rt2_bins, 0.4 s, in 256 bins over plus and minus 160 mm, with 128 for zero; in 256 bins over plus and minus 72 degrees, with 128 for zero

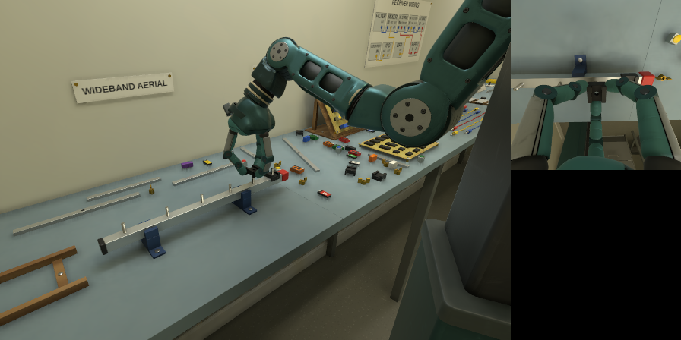R 197 410 89, 1 -1 -100, 50 -86 2, 28, tips 0 -22 152, 21 12 152, -18 11 151. Base. Camera -344 186 368, 84 34 -44, 37 -93 0

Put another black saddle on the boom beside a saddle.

0 128 128 126 129 127 128 233 128 128 128 128 127 127 128 128 128 128 128 128
